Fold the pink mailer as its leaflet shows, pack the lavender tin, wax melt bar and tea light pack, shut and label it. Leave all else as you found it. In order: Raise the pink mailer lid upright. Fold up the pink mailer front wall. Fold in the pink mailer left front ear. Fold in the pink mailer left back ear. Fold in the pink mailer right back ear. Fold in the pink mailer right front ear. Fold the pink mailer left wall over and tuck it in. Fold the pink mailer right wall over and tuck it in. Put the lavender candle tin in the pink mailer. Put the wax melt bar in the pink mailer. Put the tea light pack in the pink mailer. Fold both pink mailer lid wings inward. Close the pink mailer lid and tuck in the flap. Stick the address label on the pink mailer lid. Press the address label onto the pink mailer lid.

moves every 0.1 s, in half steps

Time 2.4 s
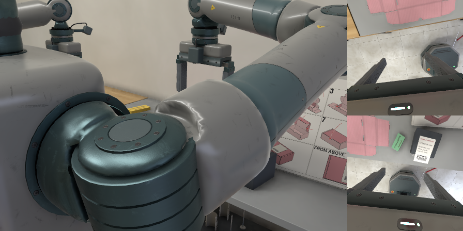C519 R517571463500600500574500433128e564516393 L414577514500600500574500433128e336526482

R501498496 L501498498
R501494498 L501494498
R501486498e497490503 L501484498e502486501
R499472498e497476503 L499470496e502472501
R499458496e497462503 L499456496e502458501
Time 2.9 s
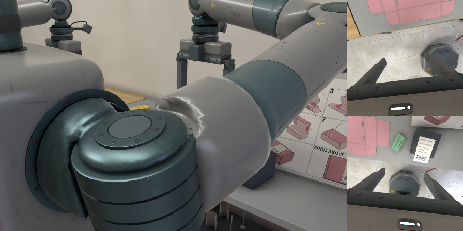C519 R517569463500600500574500433128e564514393 L414575514500600500574500433128e336524482

R499446496e497454503 L499444496e503452503
R501440496e497448503 L501440496e503446503
R501436498e497444503 L501438498e503442503
R501442498e497446503 L501442498e504442501
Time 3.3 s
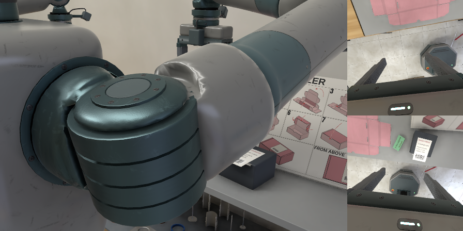C519 R517559463500600500574500433128e564504393 L414565514500600500574500433128e336515483

R499444496e497450503 L501444498e504446501
R499450496e497454503 L501450496e503450503
R499450496e497454503 L501448496e501450502
R501448498e497452503 L499448496e502448501
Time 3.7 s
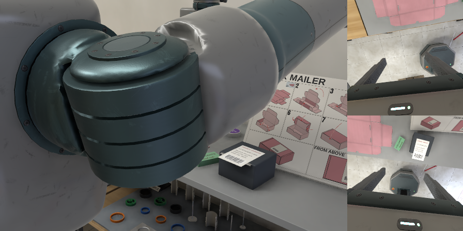C519 R517550463500600500574500433128e564495393 L414556514500600500574500433128e337506483

R501452498e497454503 L499450496e502450501
R501454496e499458504 L499454496e502452501
R499452496e499456504 L501452496e503450503
R501446496e499450504 L501446498e503446503
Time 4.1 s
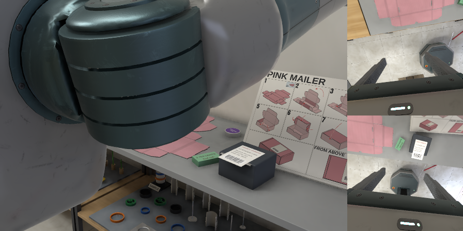C519 R517542463500600500574500433128e564487393 L413549514500600500574500433128e336498482

R501442496e497446503 L501442498e503442503
R501444496e497446503 L499442498e502442501
R499450496e497452503 L499448496e502446501
R499460498e499460504 L501460496e502454501
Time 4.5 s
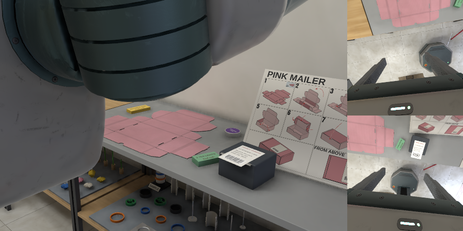C519 R517532463500600500574500433128e564477393 L413538514500600500574500433128e336488482

R499474498e499474504 L501474496e501468502
R501488498
hold
hold
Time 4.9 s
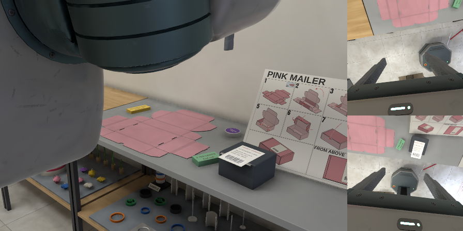C519 R517529463500600500574500433128e564474393 L414535514500600500574500433128e336484482

hold
hold
B500502500
B502507500
B504514500
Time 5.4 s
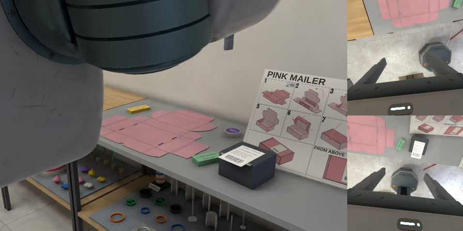C519 R516529463500600500574500433128e563473394 L413535515500600500574500433128e335484483

B506522500
B508530501
B511537501
B512543501
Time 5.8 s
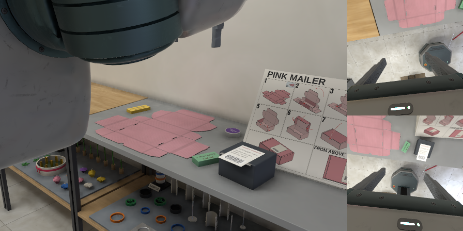C519 R509529475500600500574500433128e556473406 L406535526500600500574500433128e328484494

B513548501
B514552501
B516556501
B516559501
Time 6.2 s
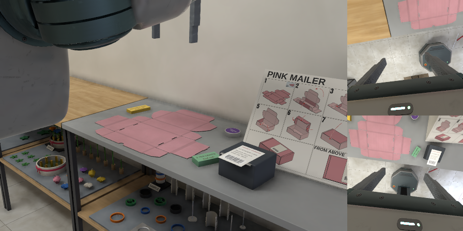C519 R496529495500600500575500433128e543473426 L392535546500600500574500433128e315484514

B516560501
B517561501
B517562501
B517561501
